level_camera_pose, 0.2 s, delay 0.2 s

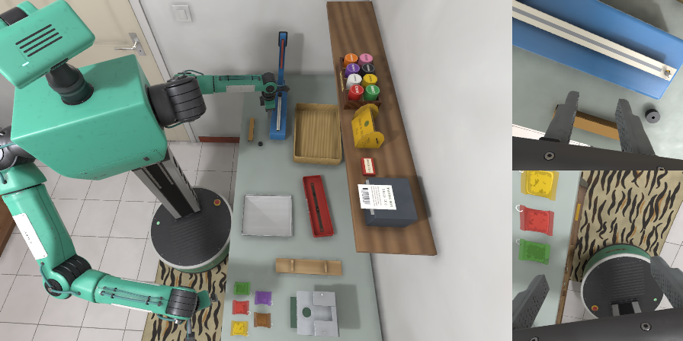R -235 1034 28, 0 100 0, -94 0 -35, 110. L 26 1111 938, 1 100 -1, 13 -1 -99, 40. Base. Camera 1229, -3 88 47, 100 4 0
R441759257500600500406500465110 L507778485501600499513499401040 B500500500

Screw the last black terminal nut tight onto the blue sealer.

L496782459500600499541499409040
